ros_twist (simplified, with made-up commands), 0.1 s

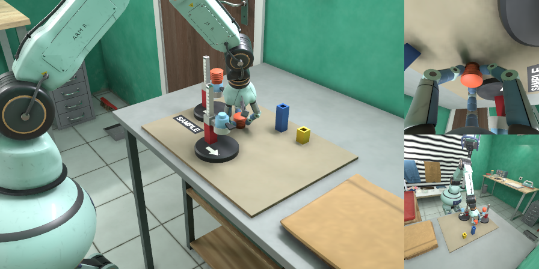R 535 -120 37, 26 17 -95, -33 94 8, 32, tips 0 -23 146, 21 13 146, -21 13 145. Base. Camera -312 -800 639, 61 61 -52, 69 -72 -3

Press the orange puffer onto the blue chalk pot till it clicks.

twist: {linear: {x: 0.000, y: 0.000, z: 0.000}, angular: {x: 0.00, y: 0.00, z: 0.00}}
gripper: {position: 0.017}
thumb: {thumb_x: 0.000, thumb_y: 0.000, thumb_z: 0.000}
index: {index_x: 0.000, index_y: 0.000, index_z: 0.000}
middle: {middle_x: 0.000, middle_y: 0.000, middle_z: 0.000}
cmd_vel: {linear: {x: 0.000, y: 0.000}, angular: {z: 0.00}}
